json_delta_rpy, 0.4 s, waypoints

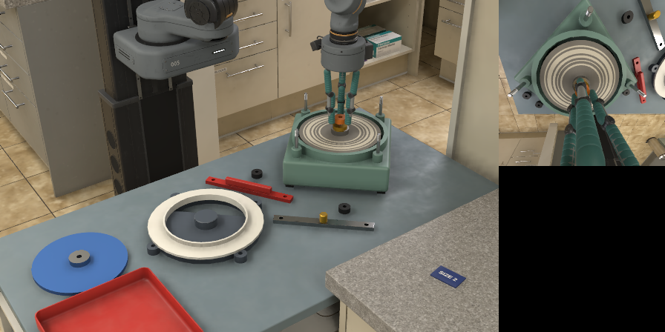R 517 228 138, 0 0 -100, 74 -67 0, 29. Base. Camera 1741 -803 993, -72 45 -53, 55 84 -3

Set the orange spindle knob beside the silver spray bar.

{"arm": {"position": {"x": 0.4, "y": 0.0, "z": 3.1}, "rotation": {"roll": 0.2, "pitch": 0.2, "yaw": 55.9}, "grip": 0.18}, "base": {"forward": 0.0, "left": -0.7, "turn_left": 0.0}}
